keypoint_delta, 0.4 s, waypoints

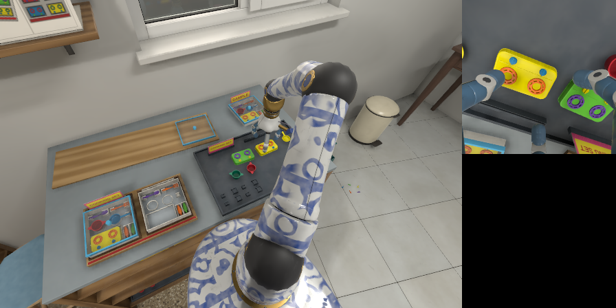R 147 699 609, -1 100 -1, -94 -1 -35, 82, tips 0 -49 147, 42 25 147, -42 24 147. Base. Camera 781, 0 79 61, 100 0 0

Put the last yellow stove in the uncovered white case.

R527521523499499517501501490t500500500i500500500m501500500
